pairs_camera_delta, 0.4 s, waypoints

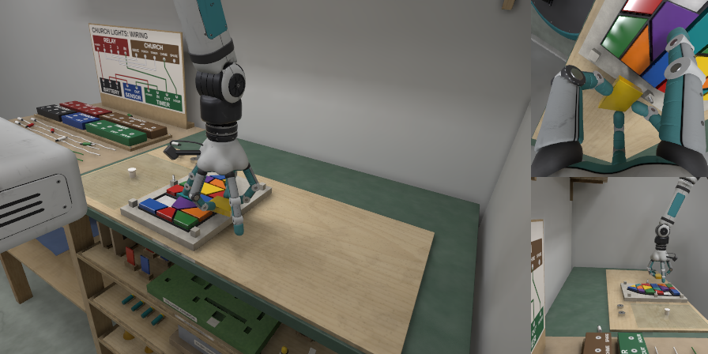R -89 58 690, -4 90 43, 74 -26 62, 39, tips 0 -28 133, 95 -31 143, 16 22 134, -17 21 132, -94 -31 143. Base. Camera 438, 5 -90 -44

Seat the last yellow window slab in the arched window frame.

position x=-103 y=-29 z=+50 rotation rx=+0.2 ry=+5.3 rz=+3.2 grip=-15 thumb thumb_x=+0 thumb_y=+4 thumb_z=-2 index index_x=+0 index_y=+0 index_z=+0 middle middle_x=-2 middle_y=-4 middle_z=-2 ring ring_x=+1 ring_y=-2 ring_z=-1 little little_x=+0 little_y=+0 little_z=+0 | base forward=+0 left=+0 turn_left=+0.0
